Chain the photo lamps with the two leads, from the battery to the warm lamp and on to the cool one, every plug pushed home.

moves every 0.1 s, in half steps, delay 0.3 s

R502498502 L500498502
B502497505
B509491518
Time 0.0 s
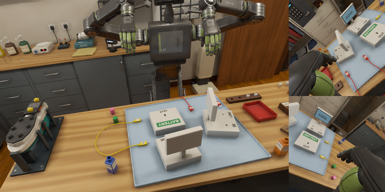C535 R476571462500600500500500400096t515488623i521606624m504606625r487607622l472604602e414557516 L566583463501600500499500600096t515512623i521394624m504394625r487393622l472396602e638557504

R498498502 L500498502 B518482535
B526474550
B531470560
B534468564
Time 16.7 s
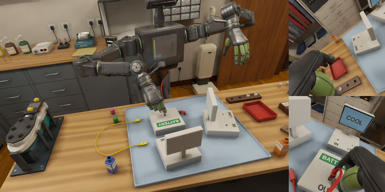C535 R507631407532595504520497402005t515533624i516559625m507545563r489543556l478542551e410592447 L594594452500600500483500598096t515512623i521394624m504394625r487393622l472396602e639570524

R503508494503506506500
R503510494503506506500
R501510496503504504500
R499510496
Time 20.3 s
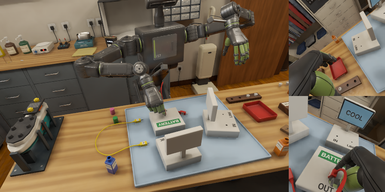C535 R506634406528596504516499401004t516533624i519559625m507545563r489543556l478542550e412593445 L594593452500600500483500598096t515512623i521394624m504394625r487393622l472396602e639570524

hold
hold
hold
hold
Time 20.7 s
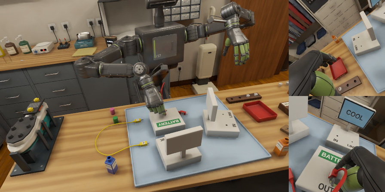C535 R507635406528596504516499401003t515533624i516559625m507545563r489543556l478542550e412593445 L594594452500600500483500598096t515512623i521394624m504394625r487393622l472396602e639570524

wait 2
R500522498
R500524498
R500526500
R498528500
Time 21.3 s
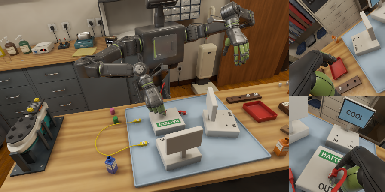C535 R507635406528596504516499401004t515533624i516559625m507545563r489543556l478542550e412593445 L594594452500600500483500598096t515512623i521394624m504394625r487393622l472396602e639570524

hold
hold
hold
hold
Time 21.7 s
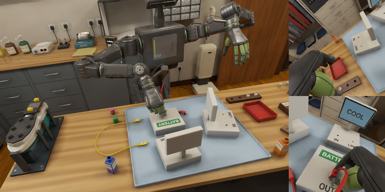C535 R507636406528596503516499401003t515534624i516559625m507545563r489543556l478542550e412593445 L594594452500600500483500598096t515512623i521394624m504394625r487393622l472396602e639570524

Lm500502500
Li498500500m500519499r500511501l500502501
Li496500500m500544485r500542494l502524507
Li495500500m502555462r502563467l506554496
Lm502541456r503551448l507561468
Li498500500m502517469r502523457l505538455
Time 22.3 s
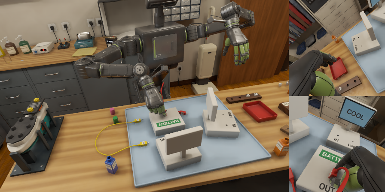C535 R507636406528596503516499401003t515534624i516559625m507545563r489543556l478542550e412593445 L594594452500600500483500598092t515512623i519394624m504416623r487410622l472403605e639570524

Ll501510466
Lm500501494l500499484
Rt503527489i505474488 Lt500499500i500501500m500500496r500499495
R496518499t501513496i502487496 L489510491500504500500t500488501i500511501l501500496
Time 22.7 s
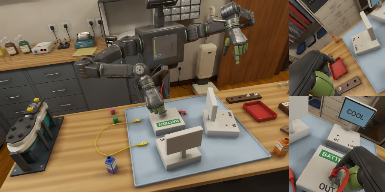C535 R507636406528596503516499401003t515534624i516559625m507545563r489543556l478542550e412593445 L594594452500600500483500598072t515512623i516395624m506456580r490460572l479462570e639570524

R496508499t500499500i500501500 L472520482500508500500t500486501i500512501
R498504500t500497500i500502500 L447536471500514500500t500485501i500515501
Rt500495500i499503499 L425552460500520502500t500487500i500514500e496510481
R494494497t500492500i499507499m500499503r500498502l500499502e507484495 L407562456498524502500t500487500i500513500
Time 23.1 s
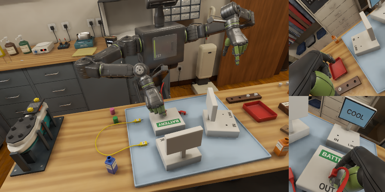C535 R507635406528596504516499401005t515533624i516560626m507545563r489543556l478542550e412593445 L592596451500600500486500599057t515502624i516405625m506456575r490460566l479461560e638571522

R489478494i499508499m500498504r500499503l500499503 L403562453498526500500t500487500i500512500
R467458488499502504500t500496500i500506500m500499507r500498506l501498506 L401562453498528500500t500488500i500512500
R440446480499506508500i500502500r500499504l500499504 L402564449496528501500t500490500i500510500
R426446476499510508500i500499501m500500506l500500502 L402564447496528501500t500493500i500505500
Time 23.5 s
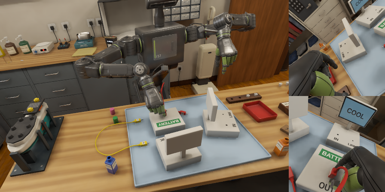C535 R506634406527596505516500401013t515527624i515566625m507544565r490542557l478541551e412591445 L576606443500600499501501600036t515488624i516419625m506456575r490460566l479461559e633573508

R430452477499510510500m500500502r500500502l500500502 L404566445498528500500t500498500i500503500e463528447
R458450480501510510500m500500502 L408568446500528498500t500501500e460526450
R494440485501508510500m500500502r500500502 L412570444502528498500t501490497i501512497m500500498r500500498l500500499e454530452
R531428492498508512500r500500502l501500502 L426572448502524500500t500498500i499502500m500500499r500500499l500500501e460534463
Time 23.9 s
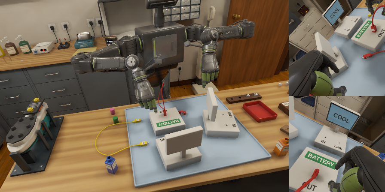C535 R491621403522598502510500400017t515524624i515569626m507543572r490541562l478540556e405587451 L552621431499600498524502597019t515477624i516430625m506456575r490460566l479461559e622579491

R557418499498508514500r500500502 L445574459502518500500t501488497i501510497m500500498r500500498l500500499
R562420504500508516500 L465560473500512500500t499504501i499494501m500500501r500500501l500500501
R552434507502510518500r500499501 L484544486500506500500i499495501
R535452507500508516500l500499501 L495526493
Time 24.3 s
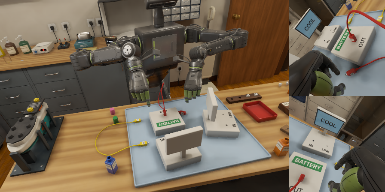C535 R494607401515599500504500400017t515524624i515569626m507543574r490541564l478540558e415580444 L536634422500600500540500591012t516472623i516436624m506456573r490460565l479461559e610587479

R522470503500506512500
R508486499501504506500
hold
hold
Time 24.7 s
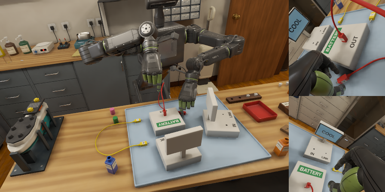C535 R504593404501600500497500400017t515524624i515569626m507543574r490540566l478539560e429570437 L533642420500600501544500590016t515475624i515432625m506456574r490460566l478461560e608590478

R501504496500500500500
hold
hold
L499514496500498500500
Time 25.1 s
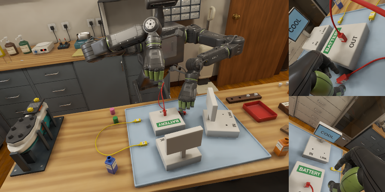C535 R504592404500600500496500400017t515524624i515569626m507543574r490540566l478539560e430570437 L533642420500600500544500590017t515476624i515432625m506456574r490460566l478461560e608590478

L496526498500496500500
L496532499
L498530498
L498526498
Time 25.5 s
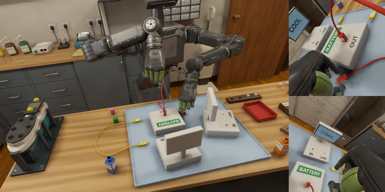C535 R504592404500600500496500400017t515524624i515569626m507543574r490540566l478539560e431569437 L533644420500600500543500590017t515476624i515432625m506456574r490460566l478461560e607592478

L500526498
hold
Lt501499501
L501528496i500499501
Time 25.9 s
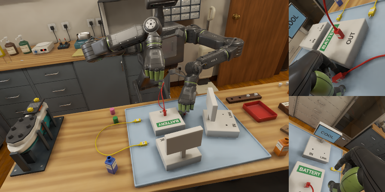C535 R504592404500600500496500400017t515524624i515569626m507543574r490540566l478539560e431569437 L533647420500600499542501591017t514476624i515432625m506456574r490460566l478461560e607594478

Li500498501
L500526498t501495500i500504500
L498516500i500505500
L498508502t500494500
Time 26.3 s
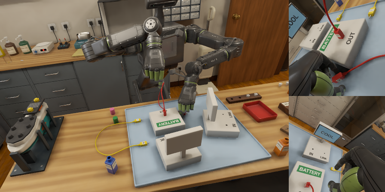C535 R504592404500600500496500400017t515524624i515569626m507543574r490540566l478539560e431570437 L533647420499600500542500591016t515476624i515432625m506456574r490460566l478461560e607594478

L498506502t500495500i501507500
L500506502t500496500i501508500
Lt500496500i501508500
Lt500495500i501508499
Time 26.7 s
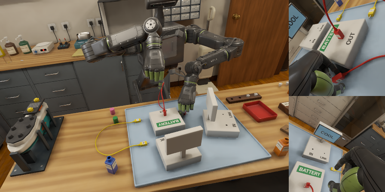C535 R504592404500600500496500400017t515524624i515569626m507543574r490540566l478539560e431570437 L533646420500600500542500591010t515470624i515435626m506456574r490460566l478461560e607594478

Lt500495500i501508499
Lt500499500i501504499
Lt501493498i502510497m500500499r500500499l500500499
Lt502486495i503516494m500500497r500500497l501500497
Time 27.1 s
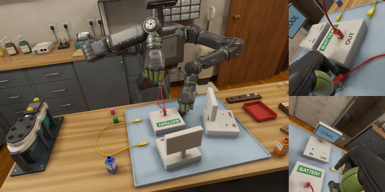C535 R504592404500600500496500400017t515524624i515569626m507543574r490540566l478539560e431569437 L533646421500600500542501591003t515467625i516441626m506456574r490460566l478461560e608594478

Lt502482493i503519492
Lm500500497r500500497l501499497
Lt502482494i503519493m500500497r500500497l501500497
Lt502482494m500500497l501500498
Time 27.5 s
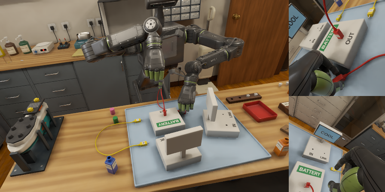C535 R504592404500600500496500400017t515524624i515569626m507543574r490540566l478539560e431569437 L533646421500600500542500591001t515466624i516443626m506456572r490460564l479461558e608594478

Lm500500497r500500497l500500498
hold
Lm500500497r500499497l500500498
hold
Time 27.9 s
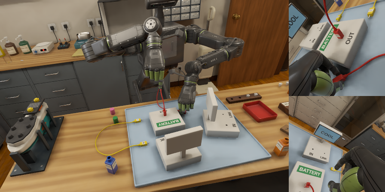C535 R504592404500600500496500400017t515524624i515569626m507543574r490540566l478539560e431569437 L533646421500600500542500591001t515466624i517444626m506456568r490460561l479460555e608594478

Lm500500497r500499498l500499498
L498502498
L504490501502498500500m500499498r500499499
L515476508501494504500
L541470525500486512500t503482494m500499499r499499499l500499499e570482551
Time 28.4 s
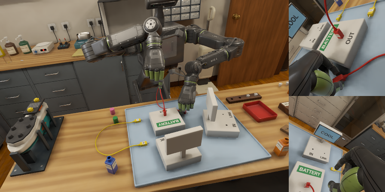C535 R504592404500600500496500400017t515524624i515569626m507543574r490540566l478539560e431570437 L533646421500600500542500591001t515466624i517444626m506456565r490459557l478460552e608594478

Re512482500 L567476543501480520500e595492577
L586486551501474526500e605510604
L594494551500472530500e607520627
L596500541502472533500e595520637
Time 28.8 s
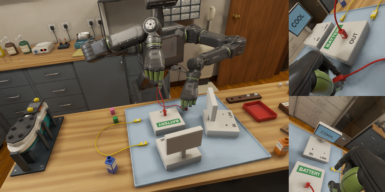C535 R504592404500600500496500400017t515524624i515569626m507543574r490540566l478539560e431569437 L541641427491600500533503594002t515466624i518443626m506455563r490458556l478458551e618592486

L592496520502472533500
L584490489506474535500
L578486462507476537500
L571496449507476537500t505482494r500499499
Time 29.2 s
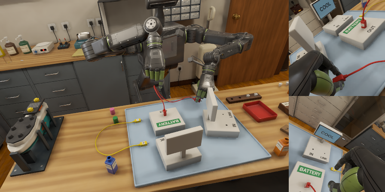C535 R504592404500600500496500400017t515524624i515569626m507543574r490540566l478539560e430569437 L559639436471595496513509599002t515466624i518443626m506455563r490458556l478458551e635596510

L563510452507476537500
L553528466506478533500
L541536481505482523500
L525534493502490512500
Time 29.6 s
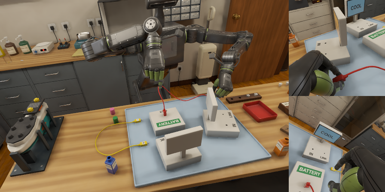C535 R504592404500600500496500400017t515524624i515569626m507543574r490540566l478539560e430569437 L576637428443582492491503600002t516466624i518443626m506455563r490457556l478458551e639598518

L512526498
hold
L499506496
hold
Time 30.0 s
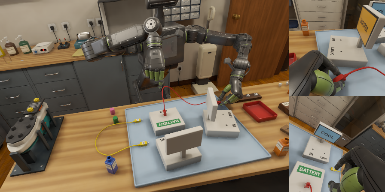C535 R504592404500600500496500400017t515524624i515569626m507543574r490540566l478539560e430569437 L582642426435575488482500598002t517466624i518443626m506455563r490457556l478458551e639602521

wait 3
L496504498
hold
hold
L502506502501500496500
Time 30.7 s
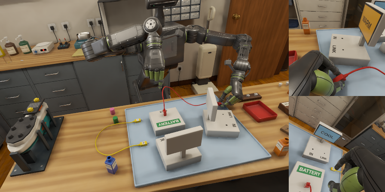C535 R504592404500600500496500400017t515524624i515569626m507543574r490540566l478539560e430569437 L582643426435575488482500598002t517466624i518443626m506455563r490457556l478458551e639602521

L505510505501500492500t502485495i501516494
L506508503503500490500t502487496i500514495
L502502498504500488500t502489496i501513495e508484519
L501498496502500486500t502490497i502511496
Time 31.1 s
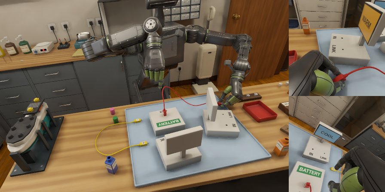C535 R504592404500600500496500400017t515524624i515569626m507543574r490540566l478539560e430569437 L583644427437577488482500598002t517466624i517443626m506455563r490457556l478458551e639602522

L502498496502500486500
L504500499504500486500t501490498i502509497
L504498499504500486500t500491498i501509497
L504500499504500486500
